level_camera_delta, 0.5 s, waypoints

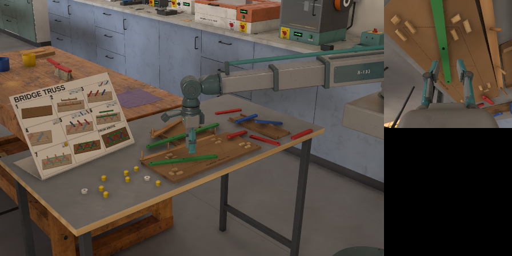R 2 727 1580, 1 100 0, -21 0 98, 40. Base. Camera 790, 0 38 92, 100 -1 0

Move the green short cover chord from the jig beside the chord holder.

R481509487500493501500
